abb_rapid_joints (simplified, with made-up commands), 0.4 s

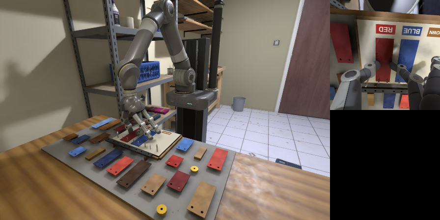R joints 17 21 13 117 -20 49 -103, 525 -41 54, 0 0 -100, -1 100 0, 24, tips 0 -25 176, 30 121 160, 0 22 178, -30 121 160. Torso joints 663. Base. Camera 1014 457 408, -79 -51 -35, -53 85 -3
MoveAbsJ [16.7,21.3,13.4,117.1,-20.0,49.3,-102.7], v10, fine, tool0;
g_MoveTo 23.6;
Set_thumb [0.0,-25.2,176.1];
Set_index [30.3,120.7,160.4];
Set_middle [0.0,21.7,178.2];
Set_ring [-30.3,120.7,160.4];
Set_torso [662.8];
Set_base [0.0,0.0,0.0];

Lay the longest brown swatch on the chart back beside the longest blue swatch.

MoveAbsJ [17.9,19.3,13.6,116.5,-20.0,52.3,-105.2], v60, fine, tool0;
g_MoveTo 34.6;
Set_thumb [0.0,-30.2,176.1];
Set_index [30.3,124.5,157.6];
Set_middle [0.0,27.7,178.2];
Set_ring [-30.3,124.5,157.6];
Set_base [0.2,0.0,0.0];
